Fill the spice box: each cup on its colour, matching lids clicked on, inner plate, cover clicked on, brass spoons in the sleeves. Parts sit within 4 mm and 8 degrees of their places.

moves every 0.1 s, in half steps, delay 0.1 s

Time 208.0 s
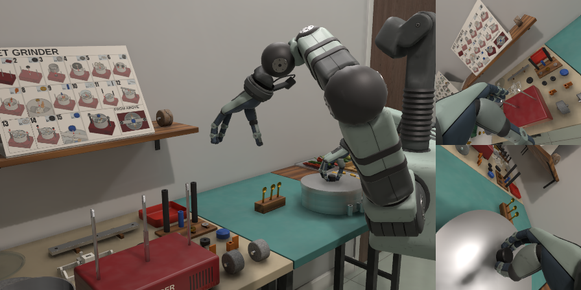C513 R599618614500600503400500509024t511521604i521557605m504559605r492537547e684577588 L510552479500600500589500455081t513510603i518411604m503411605r489410602e552520410

R501468498m500503500
R501456498t500498500e493486506
R501452498m501500500r500499503e494476504
R501460498t501499500i499501500r500499504e494478504
R499472497t501499501r500499504e494486504
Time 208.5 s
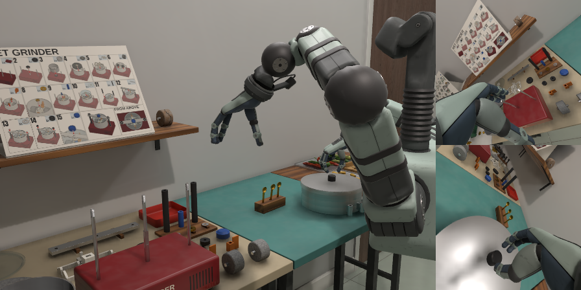C513 R600609614500600503400499509029t511519604i521560605m505562605r492536549e683575589 L510552479500600500589500455081t513510603i518411604m503411605r489410602e552520410

R502486496r500499504
Ri500501500r500499504
R501498498t501500500r500499503
Rr500499502
B499500500
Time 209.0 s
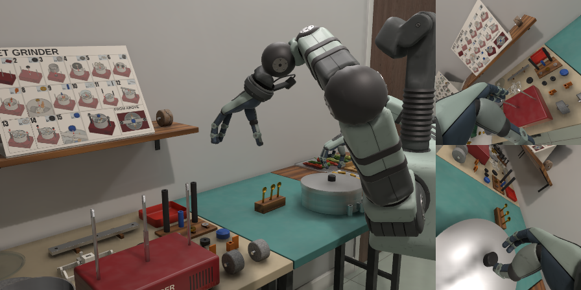C513 R600607614500600503400499509031t512518605i520561605m505561605r492534555e682573589 L510552479500600500589500455081t513510603i518411604m503411605r489410602e552520410

B493503499
B481509498
B466516497
B454521497
B447524496
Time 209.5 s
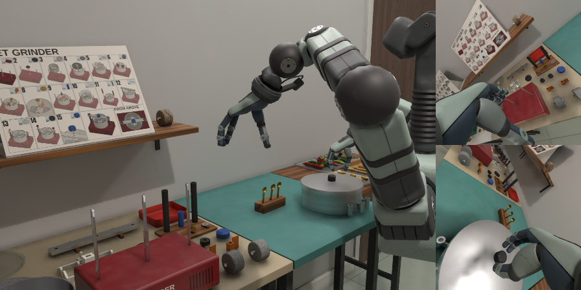C513 R606607607500600502401500510031t513518604i520561605m505561605r492534555e688573583 L515552472500600500589500455081t513510603i518411604m503411605r489410602e557520404

B445525495
B447525495
B453522496
B462517497
B475511498
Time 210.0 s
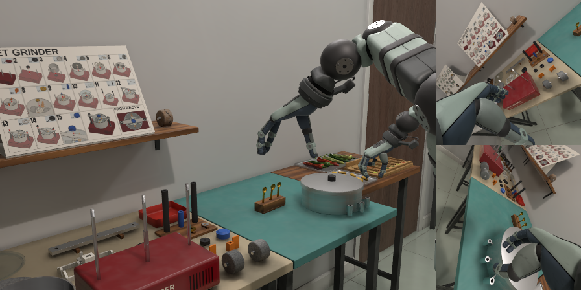C513 R627606583500600503401499512031t513518604i520561605m505561605r492534555e707573559 L535552449500600500588500453081t513510603i518411604m503411605r489410602e574520382

B489505499
hold
hold
hold
hold
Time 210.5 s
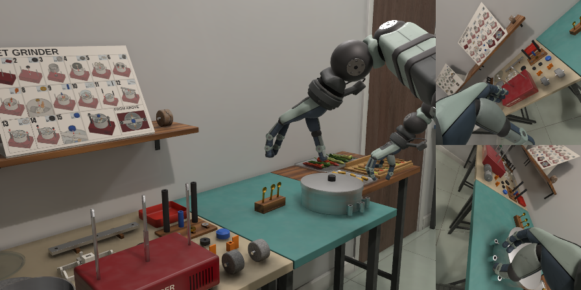C513 R630607580500600503401500512031t513518604i520561605m505561605r492534555e712573553 L537552447500600500588500453081t513510603i518411604m503411605r489410602e578520376

hold
hold
hold
hold
hold
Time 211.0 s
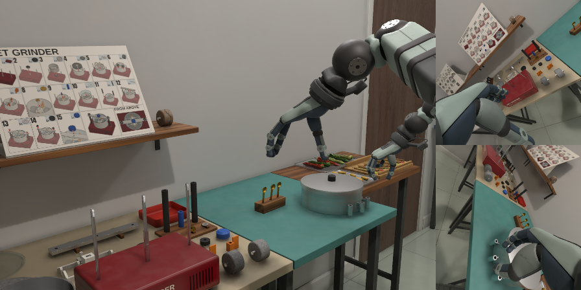C513 R630607579500600503401499512031t513518604i520561605m505561605r492534555e712573553 L537552446500600500588500453081t513510603i518411604m503411605r489410602e578520376

hold
R502494496 L502496495
R502484496e500486500 L502484496e500486500
R501468498e500468500 L501470498e500470500
R501454498e499458502 L501456498e499456502
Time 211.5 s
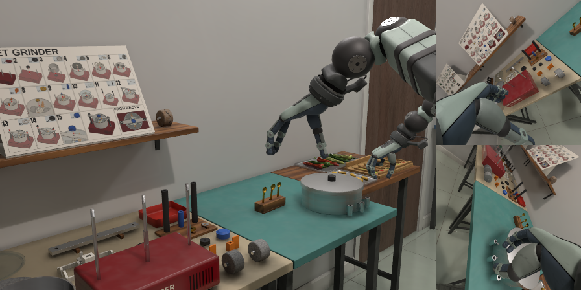C513 R630605579500600503401499512031t513518604i520561605m505561605r492534555e712572553 L537549446500600500588500453081t513510603i518411604m503411605r489410602e578519376

R501444498e497456503 L502446496e503452503
R499446497e497456503 L502446496e503452503
R502454496e499456502 L502454496e502456501
R502456496e500458500 L500456496e500458500
R502456496e500458500 L500458496e500458500
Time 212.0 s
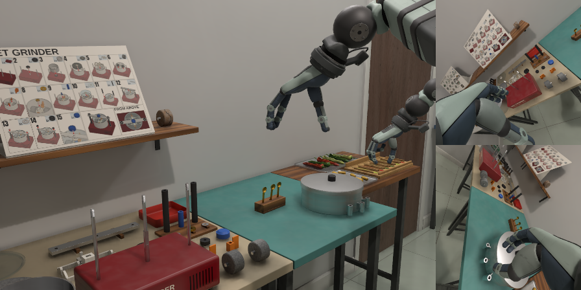C513 R630592579500600503401499512031t513518604i520561605m505561605r492534555e712561554 L537537447500600500588500453081t513510603i518411604m503411605r489410602e579507377

R501458498e500458500 L502460496e498458499
R501456498e500456500 L502456496e500456500
R501456498e500456500 L501456498e500456500
R502464496e503458497 L501464498e496460498
R502478496e504466495 L502478496e494472495
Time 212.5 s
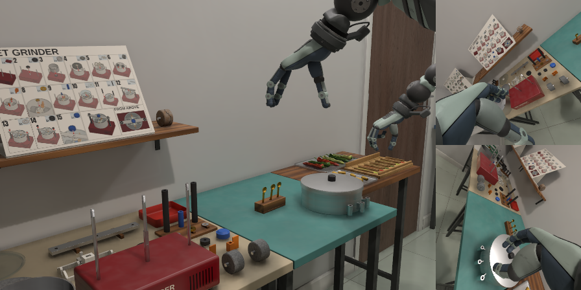C513 R630581579500600503401499512031t513518604i520561605m505561605r492534555e712549554 L537526447500600500588500453081t513510603i518411604m503411605r489410602e579496377

hold
hold
L501500498
R501496498
hold
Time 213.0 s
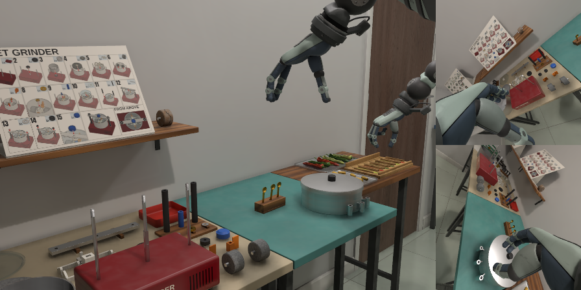C513 R630579579500600503401500512031t513518604i520561605m505561605r492534555e712545553 L537524447500600500588500453081t513510603i518411604m503411605r489410602e578493376

Rt500499500i499502501
Rt500493501i499508502m500493497
Rt500483501i496518501m499479481
Rt500476500i495523499m500478468
Rt500478498i495520497m501484464
Ri496511497m501494478
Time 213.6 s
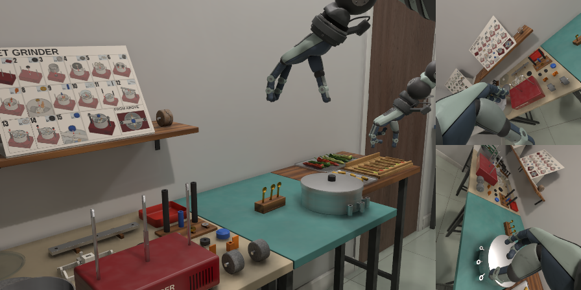C513 R630579579500600503401499512044t512503606i517578607m504542588r492534555e712545553 L537524447500600500588500453081t513510603i518411604m503411605r489410602e578493376

Rm500500489
Rm500500495
hold
R493500501500502500500t500503501i499492502
R480504506500506500500t500506501i499488501
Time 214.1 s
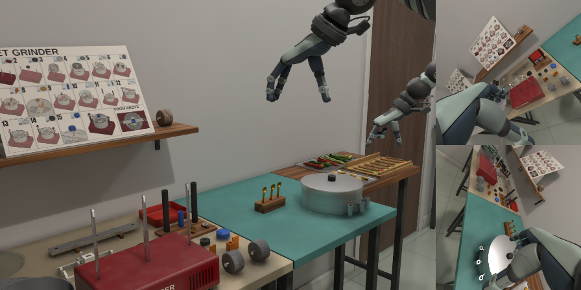C513 R630579579500600503401499512060t512490603i513589604m505537563r492534555e712545553 L537524447500600500588500453081t513510603i518411604m503411605r489410602e578493376

R455510517500512500500t500510501i500486501
R430516528500518500500t500511500i500488500
R411522536500522500500t500511500i500490500 L499500497
R405524540500524500500t500511500i500489500
R400526540499526502500t500511500i500489500
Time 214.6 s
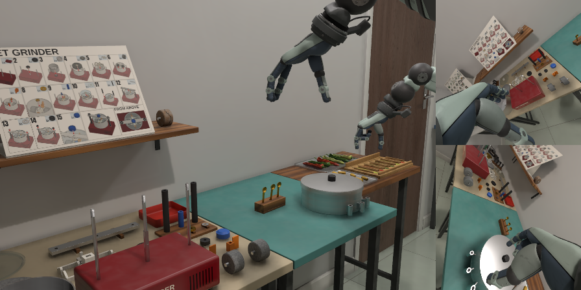C513 R617583585500600502403500524039t512502604i512571605m505537563r492534555e701547562 L537524447500600500588500453081t513510603i518411604m503411605r489410602e578493376

R403524539501526503500t500512500i500489500
R403524539502526501500t500510500i500495500
R402524541502526501500t500509500i500495500e397508528 Le497500501
R402524541500524500500t501500500e400496518 Le497500503
R401522543502526501500t501508498i502487497m500500498r500500499
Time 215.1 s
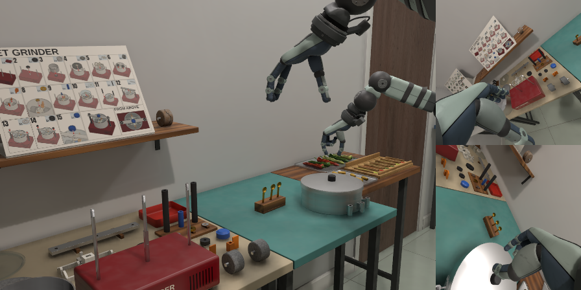C513 R591590596501600501411500545017t512518605i513559605m505537562r492534555e675551573 L537524447500600500588500453081t513510603i518411604m503411605r489410602e578493376

R402522541502526501500t500501500i500498500m500501500r500500501
R402524541501526503500t500504500m500500501
R402526541501528503500t500503500i500499500m500500501r500500501
R405532540500530500500t501515496i502486495m500500498r500500498
R416536534500526500500t500501500i500502500m500500499r500500499
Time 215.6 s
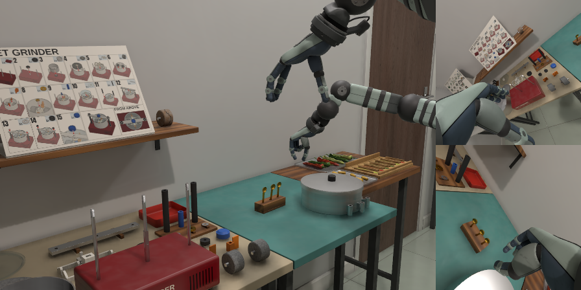C513 R565597607500600500424500565010t513522604i513554605m505537563r492534556e647551574 L537524447500600500588500453081t513510603i518411604m503411605r489410602e578493376

R435542527502516501500m500500501
R458542520t499493502m500500501r500500501
R480536511i499504501m500500501
R494522504
hold
